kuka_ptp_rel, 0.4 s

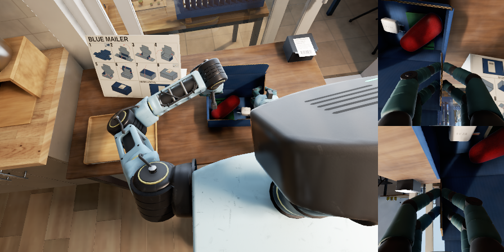R joints 17 30 -58 126 -23 -86 -21, 468 -100 150, 84 -9 -54, 12 99 3, 0, tips 18 -7 131, 19 7 131, -19 8 131, -19 -6 131. L joints 54 35 -62 117 45 -100 -20, 477 107 185, 38 1 -93, -6 100 -1, 0, tips 18 8 131, 19 -6 130, -19 -7 131, -19 7 130. Torso joints 731. Base. Camera 29 131 859, 40 9 -91, -1 -99 -10

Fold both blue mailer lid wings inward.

R: PTP_REL {A1 -3.63, A2 3.92, A3 -6.14, A4 -2.72, A5 -15.88, A6 7.27, A7 10.17}
R: GRIP(0.3)
L: PTP_REL {A1 -4.78, A2 5.19, A3 -5.68, A4 9.65, A5 -14.81, A6 5.03, A7 5.32}
L: GRIP(0.1)
